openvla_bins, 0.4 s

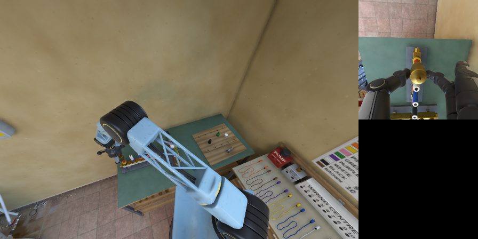R -474 298 958, -2 65 76, -32 -72 61, 34, tips 0 -30 175, 30 101 174, 0 27 177, -30 95 176. Base. Head 3 47. Camera 1104, 0 -68 -73

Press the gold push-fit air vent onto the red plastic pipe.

128 134 135 128 128 128 31 128 128 128 128 128 128 128 128 128 128 128 128 128 128 128 128 128
